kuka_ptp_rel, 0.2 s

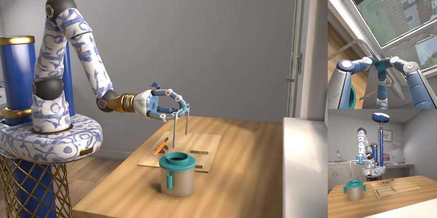R joints 11 29 17 131 -18 -68 57, 634 108 242, 94 34 -1, 30 -80 52, 17, tips 0 -20 146, 8 4 145, -17 9 147. Torso joints 536. Base. Camera 1257 -633 496, -66 71 -26, 73 68 -2

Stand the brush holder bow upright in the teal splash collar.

PTP_REL {A1 2.74, A2 3.45, A3 -2.04, A4 -1.35, A5 -4.90, A6 -3.69, A7 1.13}
GRIP(2.0)
